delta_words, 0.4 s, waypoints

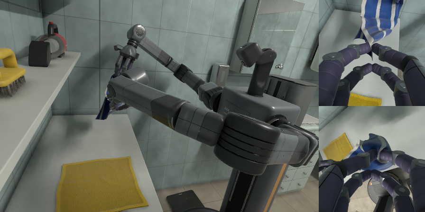R -198 228 1027, -27 90 -34, 7 37 93, 0, tips 22 3 173, 22 22 174, -22 4 177, -22 -8 177. L -166 324 839, -36 65 67, 89 1 47, 0, tips 22 7 177, 22 -11 177, -22 -5 177, -22 7 177. Camera 1445, 4 35 94, 99 -11 0

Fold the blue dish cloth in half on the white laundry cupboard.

R right 5 down 29 near 9 tipnear 6 ccw 1 tipright 1t500519488i500470487m500462476r500537477 L right 11 up 57 near 34 tipnear 5 tipright 3 open 1t500472483i500541475m500538476r500463477
